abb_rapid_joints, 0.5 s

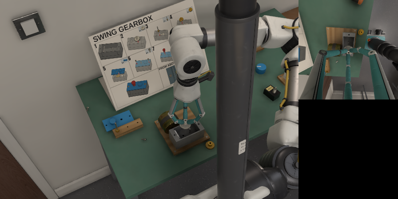R joints 121 46 -88 120 -69 97 104, 395 -108 127, 1 1 -100, -89 46 0, 7, tips 0 -9 198, 9 5 199, -10 5 199. Torso joints 220. Base. Camera -141 218 1055, 57 -22 -79, -44 -89 -7
MoveAbsJ [121.2,45.7,-87.9,120.4,-68.6,96.8,103.8], vmax, fine, tool0;
g_MoveTo 7.4;
Set_thumb [0.0,-9.0,198.5];
Set_index [9.2,5.1,198.8];
Set_middle [-9.6,4.9,198.6];
Set_torso [219.6];
Set_base [0.0,0.0,0.0];

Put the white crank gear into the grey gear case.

MoveAbsJ [118.3,48.9,-89.5,122.8,-72.4,95.7,103.1], vmax, fine, tool0;
g_MoveTo 0.0;
Set_thumb [0.0,-0.2,195.5];
Set_index [-3.7,-1.8,193.9];
Set_middle [2.8,-1.9,193.7];
Set_base [0.0,-0.1,0.0];
